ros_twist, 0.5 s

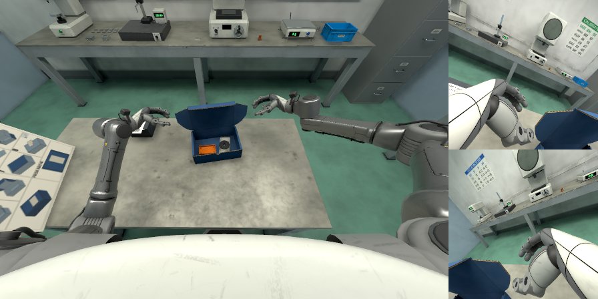R 709 -160 170, -6 86 -51, 100 2 -7, 44, tips 14 21 134, 26 80 135, 7 81 135, -11 43 71. L 639 271 170, 21 -83 -51, -95 -29 8, 44, tips 14 -21 134, 26 -81 136, 6 -81 135, -11 -43 71. Base. Head 0 56. Camera 126 0 676, 56 0 -83, 0 -100 0

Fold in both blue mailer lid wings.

right_twist: {linear: {x: -0.014, y: 0.086, z: 0.003}, angular: {x: 0.00, y: -0.01, z: -0.04}}
right_gripper: {position: 0.044}
right_thumb: {thumb_x: 0.000, thumb_y: 0.000, thumb_z: 0.000}
right_index: {index_x: 0.000, index_y: 0.000, index_z: 0.000}
right_middle: {middle_x: 0.000, middle_y: 0.000, middle_z: 0.000}
right_ring: {ring_x: 0.000, ring_y: 0.000, ring_z: 0.000}
left_twist: {linear: {x: 0.011, y: -0.081, z: 0.000}, angular: {x: 0.00, y: -0.02, z: 0.05}}
left_gripper: {position: 0.044}
left_thumb: {thumb_x: 0.000, thumb_y: 0.000, thumb_z: 0.000}
left_index: {index_x: 0.000, index_y: 0.000, index_z: 0.000}
left_middle: {middle_x: 0.000, middle_y: 0.000, middle_z: 0.000}
left_ring: {ring_x: 0.000, ring_y: 0.000, ring_z: 0.000}
cmd_vel: {linear: {x: 0.000, y: 0.000}, angular: {z: 0.000}}
head: {pan: 0.00, tilt: 0.00}
